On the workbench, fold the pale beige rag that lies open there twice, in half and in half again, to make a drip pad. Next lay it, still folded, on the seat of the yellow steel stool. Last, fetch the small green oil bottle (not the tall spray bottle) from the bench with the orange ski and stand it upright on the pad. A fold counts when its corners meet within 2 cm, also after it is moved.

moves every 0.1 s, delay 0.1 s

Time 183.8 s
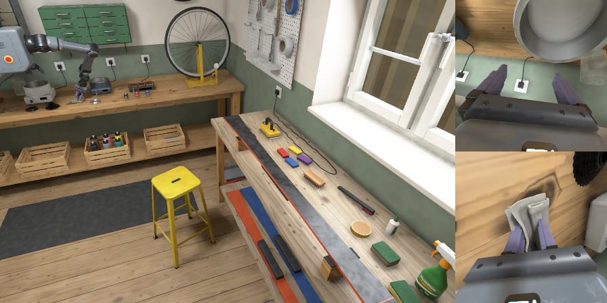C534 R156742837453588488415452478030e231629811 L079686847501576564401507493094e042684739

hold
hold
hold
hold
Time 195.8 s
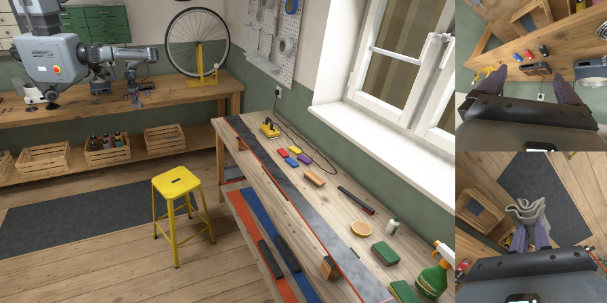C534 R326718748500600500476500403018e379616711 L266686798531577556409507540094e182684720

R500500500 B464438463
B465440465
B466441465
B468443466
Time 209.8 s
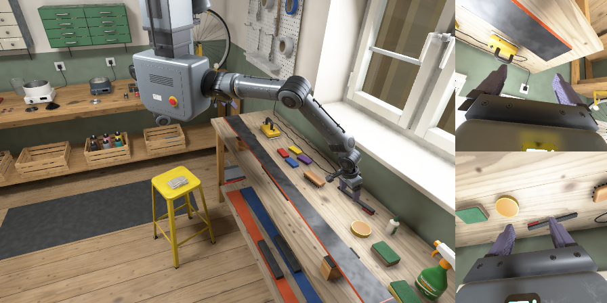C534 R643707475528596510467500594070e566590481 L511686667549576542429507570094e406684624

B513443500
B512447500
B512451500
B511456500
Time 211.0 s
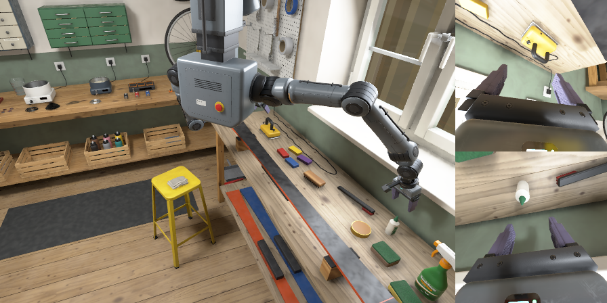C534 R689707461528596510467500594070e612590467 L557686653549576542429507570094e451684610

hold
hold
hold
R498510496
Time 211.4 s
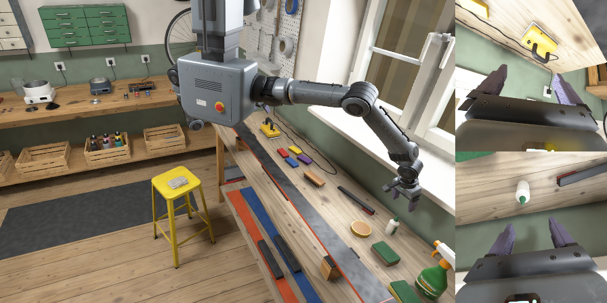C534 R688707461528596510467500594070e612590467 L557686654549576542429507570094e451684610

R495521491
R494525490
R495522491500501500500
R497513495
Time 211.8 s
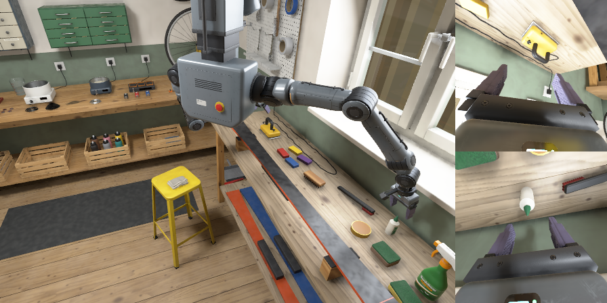C534 R686717457528596510467500594070e614596469 L557686654549576542429507570094e451684610

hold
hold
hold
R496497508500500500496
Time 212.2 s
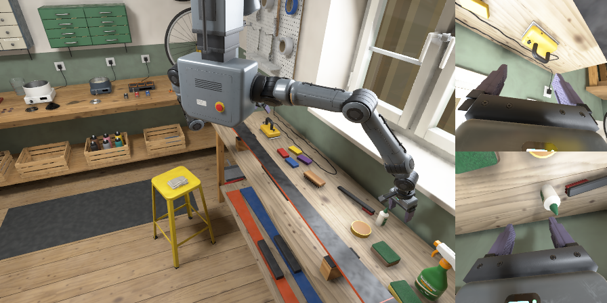C534 R686718457528596509468500595070e615597469 L557686654549576542429507570094e451684610

R493494517
R491496523
R490501526
R491511521500500500496
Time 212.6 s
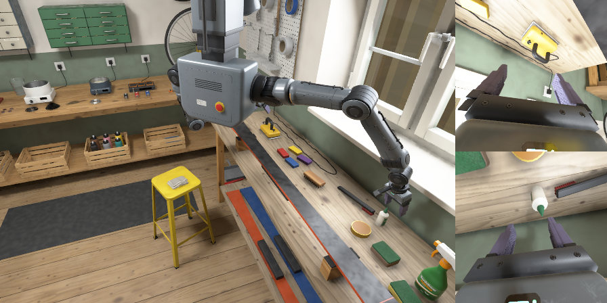C534 R682717466528596509468500595066e613592468 L557686654549576542429507570094e451684610

R495520513
R498525506
R499526501
R500527500
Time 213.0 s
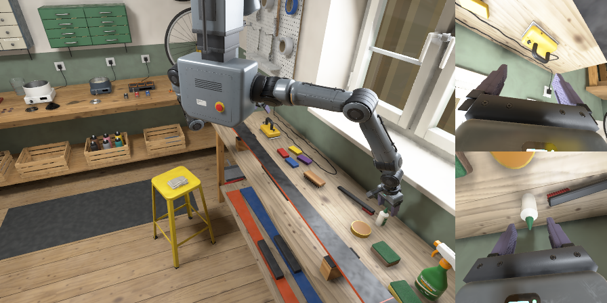C534 R681727470528596509468500595062e617599471 L557686654549576542429507570094e451684610

R500526500
R500523501
R500519500
R500511500
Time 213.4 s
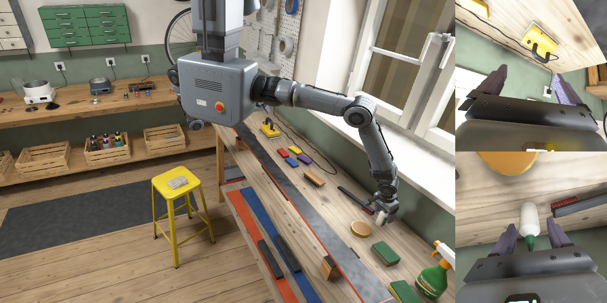C534 R681738470528596510468500595062e621607477 L557686654549576542429507570094e451684610

hold
R500500499
hold
hold
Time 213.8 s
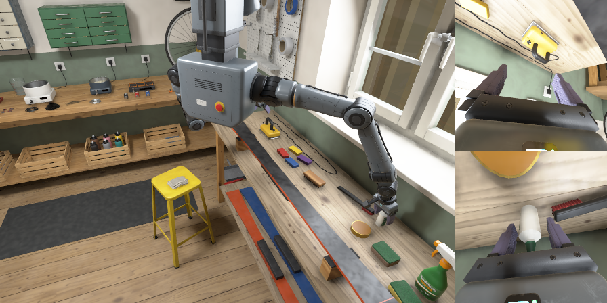C534 R681738470528596509468500595062e621608478 L557686654549576542429507570094e451684610

hold
R500500500500500500497
hold
hold
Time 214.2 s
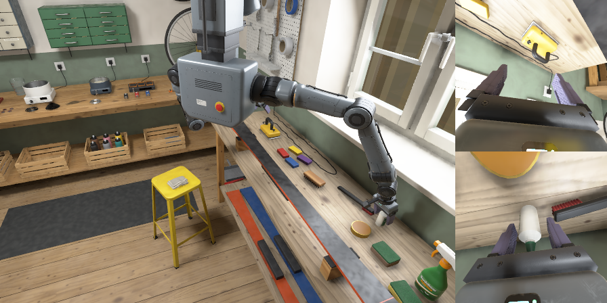C534 R681738470528596509468500595062e621608478 L557686654549576542429507570094e451684610

hold
R500500500500500500497
hold
R500500500500500500497
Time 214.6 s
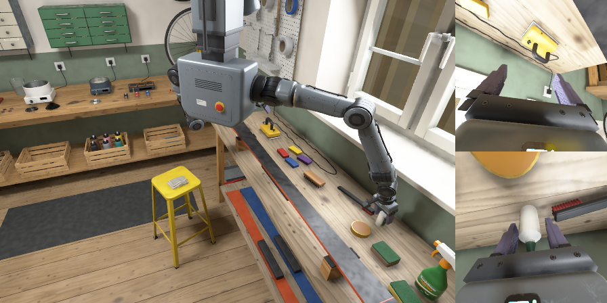C534 R681738470528596509468500595056e621608478 L557686654549576542429507570094e451684610

hold
R500500500500500500497
hold
R500500500500500500497
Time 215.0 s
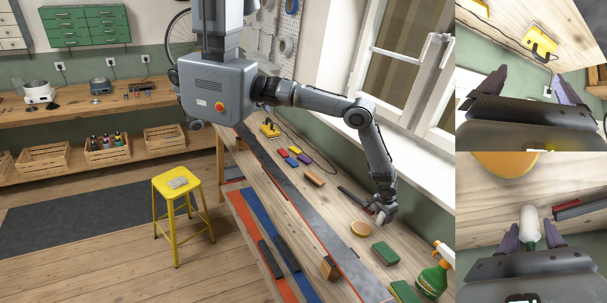C534 R681738470528596509468500595050e621608478 L557686654549576542429507570094e451684610

hold
R500500500500500500497
hold
R500500500500500500497
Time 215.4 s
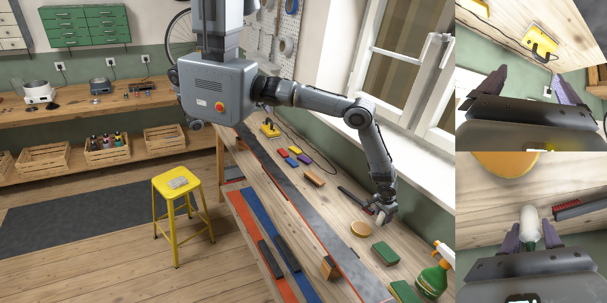C534 R681738470528596509468500595044e621608478 L557686654549576542429507570094e451684610

hold
R500500500500500500497
hold
R500500500500500500497
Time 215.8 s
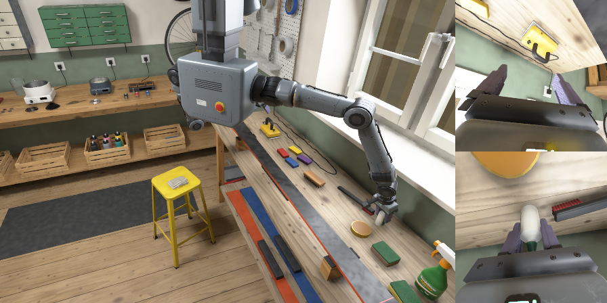C534 R681738470528596509468500595038e621608478 L557686654549576542429507570094e451684610

hold
hold
hold
hold
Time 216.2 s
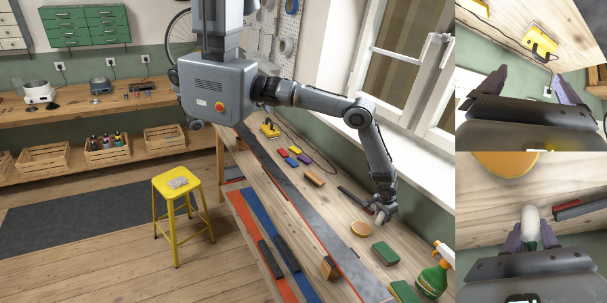C534 R681738470528596509468500595037e621608478 L557686654549576542429507570094e451684610

hold
R500495500
R500487500
R500478499
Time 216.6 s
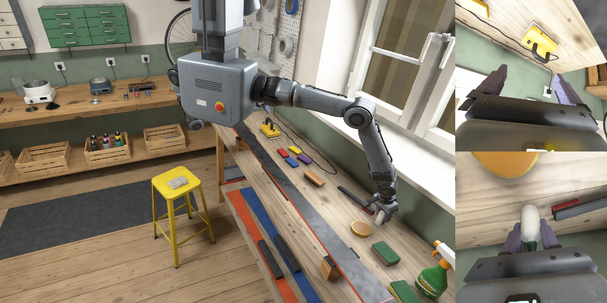C534 R681736470528596509468500595037e620606476 L557686654549576542429507570094e451684610

R500471499
R501465500
R501460500e486470486
R500458500
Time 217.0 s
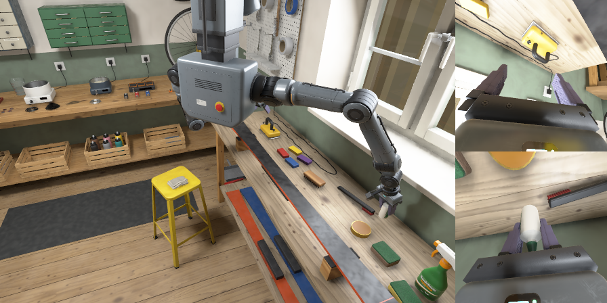C534 R681721470528596509468500595037e614594469 L557686654549576542429507570094e451684610

R500458500
R500464501
R500473500
R500484500
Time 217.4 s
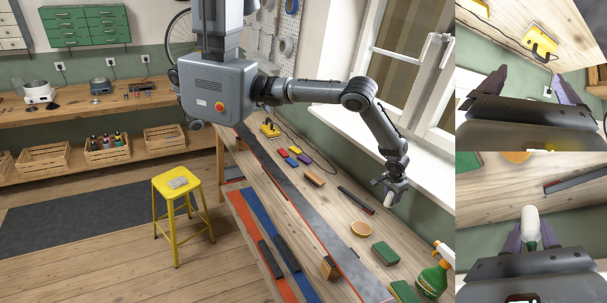C534 R681705470528596509468500595037e608583465 L557686654549576542429507570094e451684610

R500493500
hold
hold
hold
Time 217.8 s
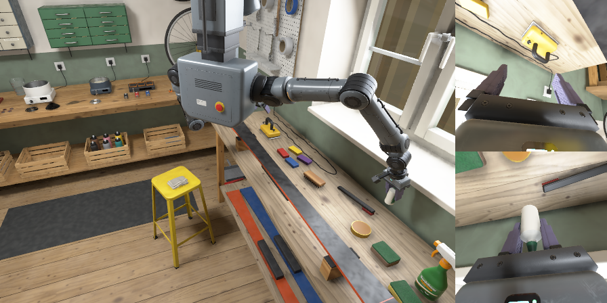C534 R681703470528596509468500595037e607582465 L557686654549576542429507570094e451684610

B500502500
B499506500
B497511500
B496517500
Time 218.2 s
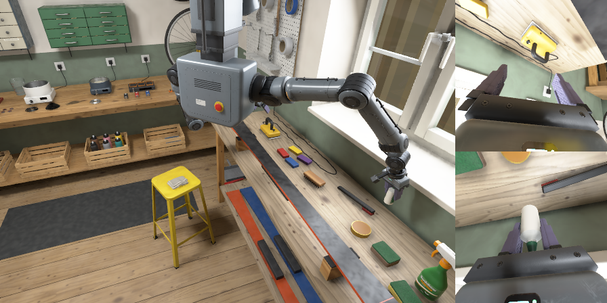C534 R679703471528596509468500595037e605582466 L554686654549576542429507570094e449684611

B495523500
B493529500
B492535500
B491540500
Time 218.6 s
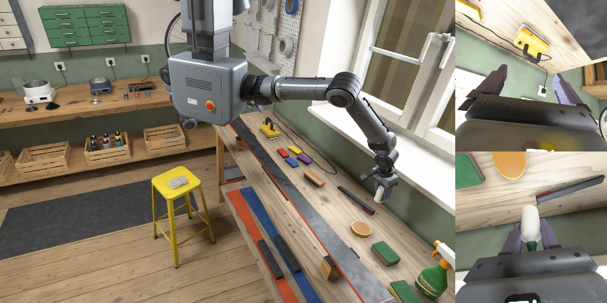C534 R666703474528596509468500595037e593582470 L542686658549576542429507570094e437684615

B490544500
B489548500
B489552500
B488556499
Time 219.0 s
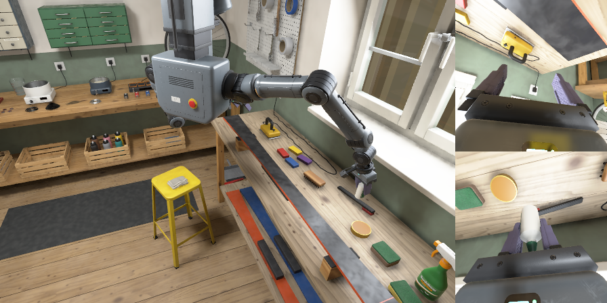C534 R645703481528596509468500595037e572582476 L521686664549576542429507570094e416684621

B487560499
B486563500
B485565500
B485566500
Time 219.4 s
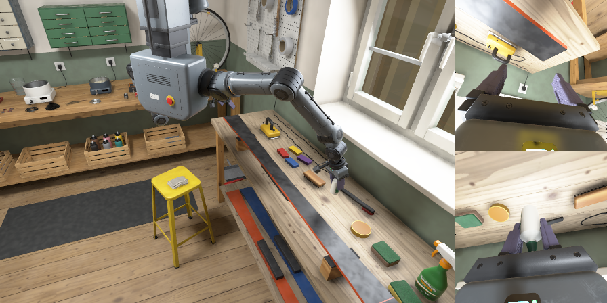C534 R618703489528596509468500595037e545582484 L494686673549576542429507570094e389684630

B485568500
B485569500
B485570500
B484570500
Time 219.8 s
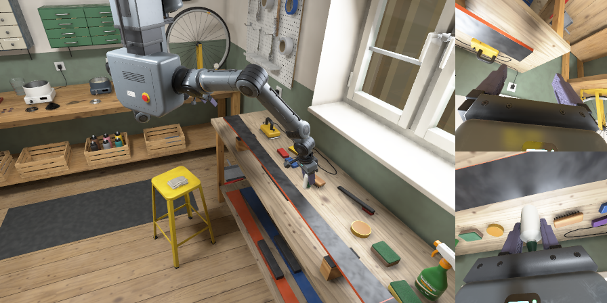C534 R588703498528596509468500595037e514582494 L464686682549576542429507570094e358684639

B484569500
B485568500
B486566499
R501500500 B486564499
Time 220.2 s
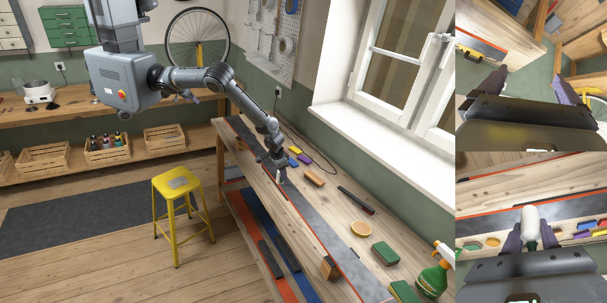C534 R558703507528596509468500595037e484582503 L434686691549576542429507570094e329684648

B486562500
B486559500
B488555500
B489551500
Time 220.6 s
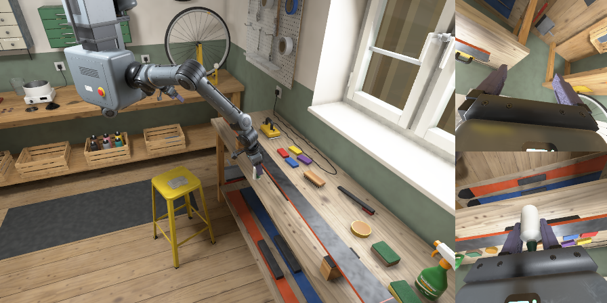C534 R532704515528596509468500595037e458582511 L408686699549576542429507570094e303684656

B489547500
B490543500
B492538500
B493532500
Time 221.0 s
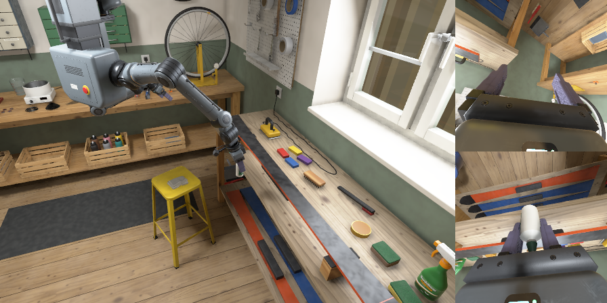C534 R513704521528596509468500595037e439582517 L389686705549576542429507570094e284684662

B494527500
B495522500
B497516500
B498510500
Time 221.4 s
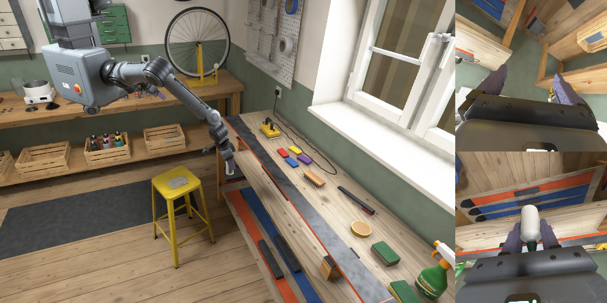C534 R503704524528596509468500595037e430582520 L379686708549576542429507570094e274684665

hold
hold
hold
hold
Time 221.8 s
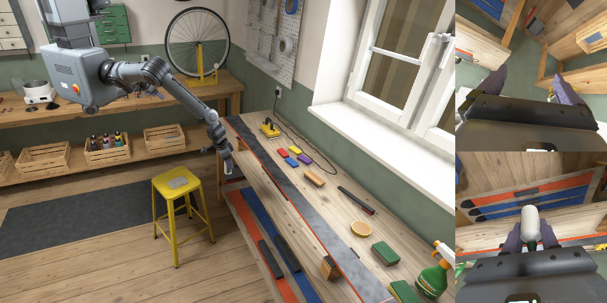C534 R502703524528596509468500595037e429582520 L378686709549576542429507570094e273684666

hold
R492505507
R483511515
R475518523
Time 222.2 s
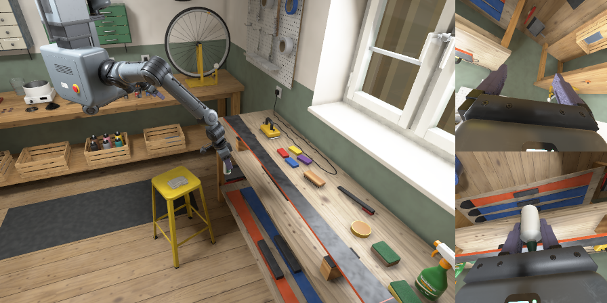C534 R498706527528596509468500595037e428582520 L378686709549576542429507570094e273684666

R469522528
R465524531
R465524531
R465524531
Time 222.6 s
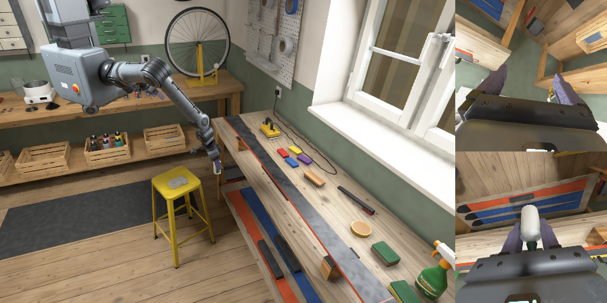C534 R484716541528596509468500595037e429584520 L378686709549576542429507570094e273684666

R465525532
R465525532
R465524531
R465524531
